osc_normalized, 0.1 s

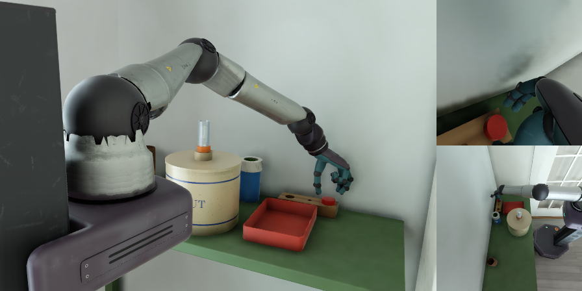R 769 -92 75, 0 0 -100, 74 -67 0, 51, tips 15 14 124, 24 79 125, 6 80 125, -10 40 66, -21 39 59. Base. Camera -278 -438 445, 79 57 -23, 59 -81 3

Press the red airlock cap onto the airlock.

[0.001, 0.001, -0.026, 0.000, 0.000, 0.000, -0.07, 0.000, 0.000, 0.000, 0.000, 0.000, 0.000, 0.000, 0.000, 0.000, 0.000, 0.000, 0.000, 0.000, 0.000, 0.000, 0.000, 0.000, 0.000]
